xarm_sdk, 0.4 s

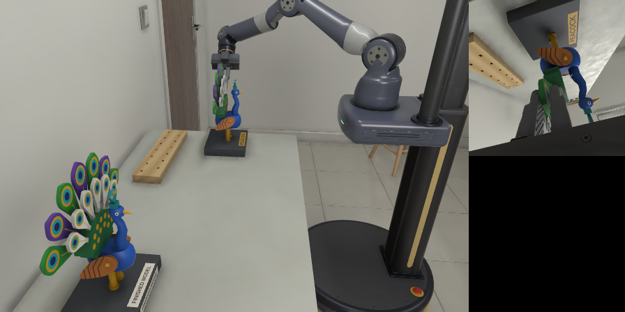R 605 -163 972, -1 77 -64, -100 -1 1, 10. Base. Camera 424 1268 1392, 9 -88 -46, -100 -10 0
arm.set_servo_cartesian([604.8, -162.5, 972.2, 179.0, 50.0, -90.2])
arm.set_gripper_position(80)
base.move(0.0, 0.0, 0.0)

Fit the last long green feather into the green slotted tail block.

arm.set_servo_cartesian([604.9, -168.4, 978.0, 178.9, 49.9, -90.3])
